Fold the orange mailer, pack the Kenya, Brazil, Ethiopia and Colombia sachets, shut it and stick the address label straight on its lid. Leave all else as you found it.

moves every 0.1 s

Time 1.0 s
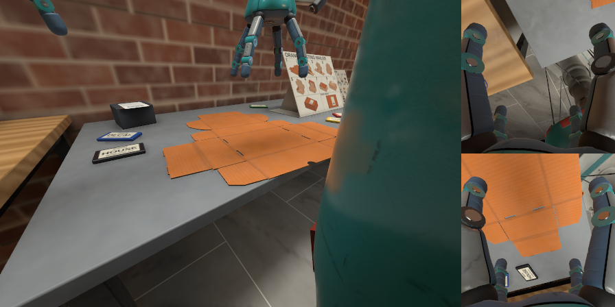C528 R516499336501600500442500419126t500427623i572500623m500572623r428500623e587458346 L439488289499600500558500581126t500573623i573500623m500427623r427500623e413452225 E446527

R501499500 L501499499
R501496499 L501496499
R500490499e500491500 L501489500e501488499
R500482499e501481499 L501481500e503477497
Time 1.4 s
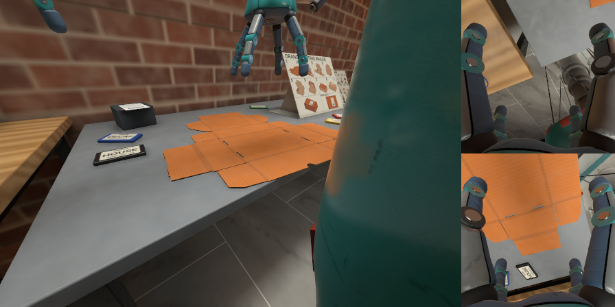C528 R516498336501600500442500419126t500427623i572500623m500572623r428500623e587459345 L440488289499600500558500581126t500573623i573500623m500427623r427500623e413452224 E446527

R501475499e501476498 L501475499e503473497
R501475499e501475498 L501475499e503476498
R500476500e502473497 L500476500e503476498
R500480500e502475497 L500480500e502479498
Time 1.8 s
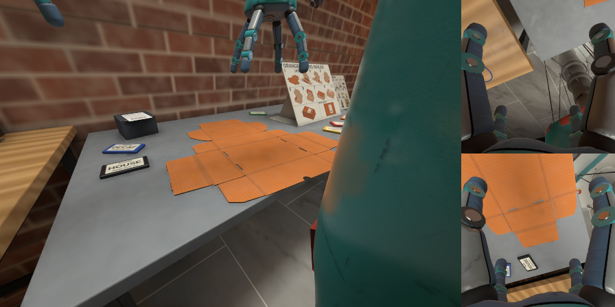C528 R516497336501600500442500419126t500427623i572500623m500572623r428500623e587456345 L439486289499600500558500581126t500573623i573500623m500427623r427500623e414449224 E446527

R501482500e502477498 L501481499e501480498
R501480499e502475497 L501480499e502479499
R500479499e501474497 L501480500e502479499
R500483499e501476498 L500484500e501481499
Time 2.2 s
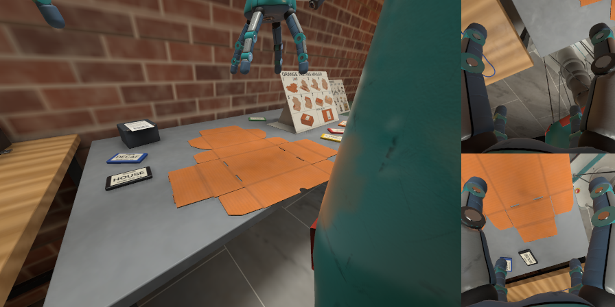C528 R516497336501600500442500419126t500427623i572500623m500572623r428500623e587454343 L439487290499600500558500581126t500573623i573500623m500427623r427500623e415449223 E446527

R500488500e501478498 L500489500e500485499
Re501489499 Le499493499
hold
hold
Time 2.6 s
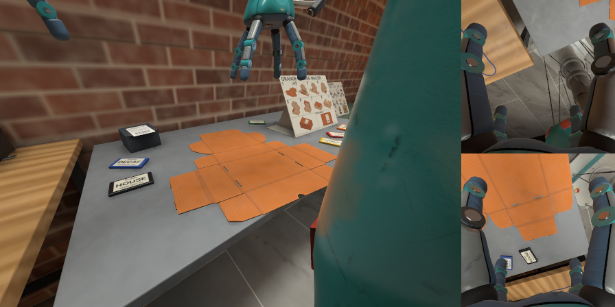C528 R516500336501600500442500419126t500427623i572500623m500572623r428500623e588452343 L439489290499600500558500581126t500573623i573500623m500427623r427500623e415449223 E446527

hold
L501498499
E505500
E524502
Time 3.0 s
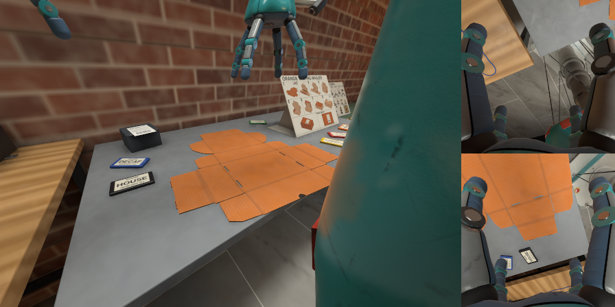C528 R516499336501600500441500419126t500427623i572500623m500572623r428500623e588452343 L440489290499600500558500581126t500573623i573500623m500427623r427500623e415449223 E446527

E555506
E589509
E616512
E630513
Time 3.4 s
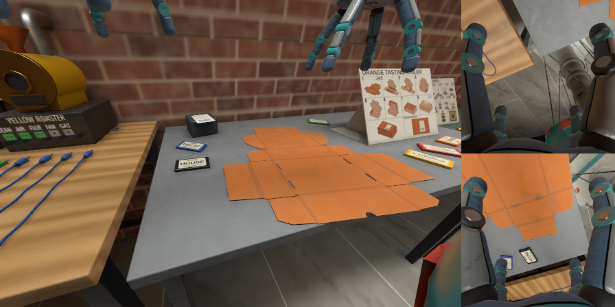C530 R557499322501600500415500448126t500427623i572500623m500572623r428500623e625451300 L468488308499600500585500552126t500573623i573500623m500427623r427500623e420448257 E469530

E631514
E616512
E589509
R500499499 E554505
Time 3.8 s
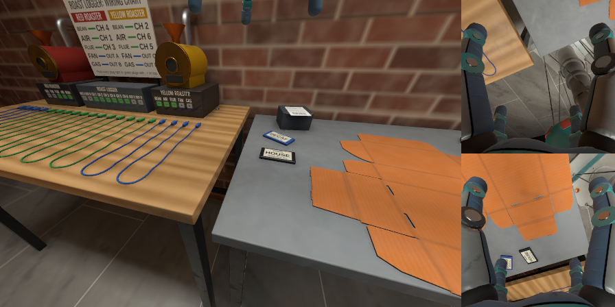C533 R594497285500600499400500494126t500427623i572500623m500572623r428500623e645450233 L509487314500600500600500507126t500573623i573500623m500427623r427500623e443447291 E497533

hold
hold
hold
hold
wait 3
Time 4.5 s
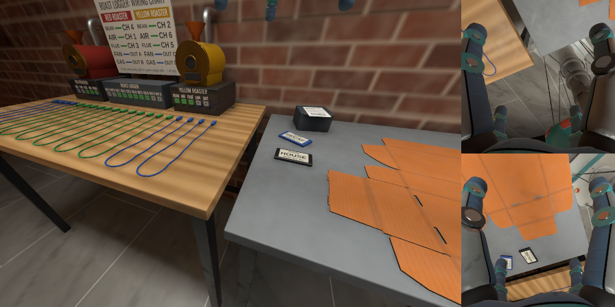C533 R597497279500600499400500499126t500427623i572500623m500572623r428500623e645450225 L514487314500600500600500501126t500573623i573500623m500427623r427500623e446447294 E500533

B499500505
B497500513
B495500524
L499498498 B493501535
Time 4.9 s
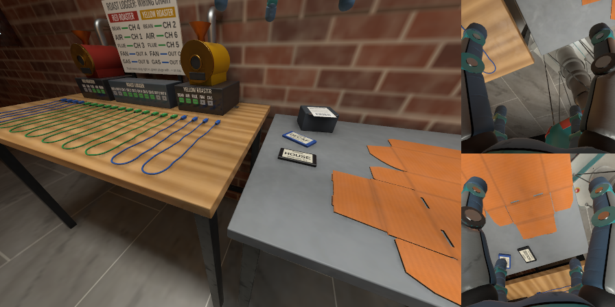C533 R597497279500600499400500499126t500427623i572500623m500572623r428500623e645450225 L514487313500600500600500501126t500573623i573500623m500427623r427500623e446447294 E500533

R500499499 B492502543
R499499501 B490502552
R499499501500499500500 B488503561
L499499499 B487505569
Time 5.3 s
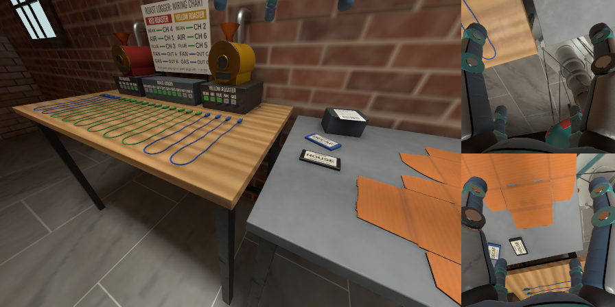C533 R597498279500600499400500499126t500427623i572500623m500572623r428500623e644448227 L514487314500600500600500501126t500573623i573500623m500427623r427500623e445447292 E500533

R500499500 B486506577
L499499501 B485507587
B484509596
B484510602
